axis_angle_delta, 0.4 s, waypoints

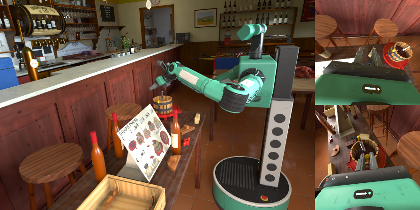R 704 -34 249, 20 80 -57, 97 -25 0, 15. L 630 393 343, 79 -21 -57, -26 -97 1, 28. Base. Camera 159 1475 665, 36 -87 -35, -93 -36 -6

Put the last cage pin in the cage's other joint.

right position: 0.0 0.0 -1.0; gripper: 0.0
left position: 0.0 0.0 0.0
base: 0.0 0.0 0.0
